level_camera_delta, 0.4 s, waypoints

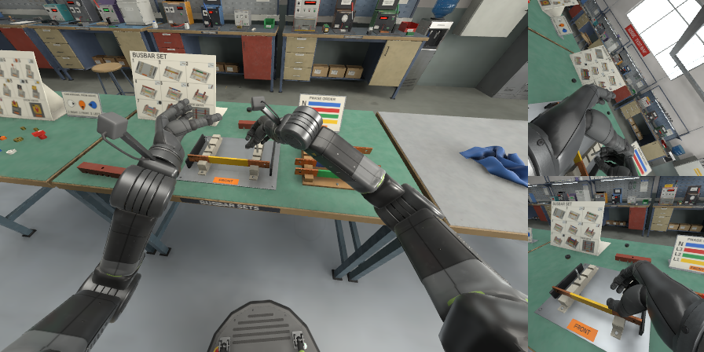R -45 339 459, -62 77 13, 7 -11 99, 18, tips 15 30 125, 21 63 125, 4 63 125, -13 64 122, -28 65 109. L -148 200 388, 62 -8 78, 78 -6 -63, 96, tips 15 12 123, 21 -106 124, 4 -106 125, -13 -107 122, -28 -104 102. Base. Camera 479, 0 74 68, 100 -1 0

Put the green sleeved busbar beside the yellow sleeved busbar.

R645500479499503491499t500501500i500500500m500500501r500499500l500500500 L501500500500500500500 B500500500
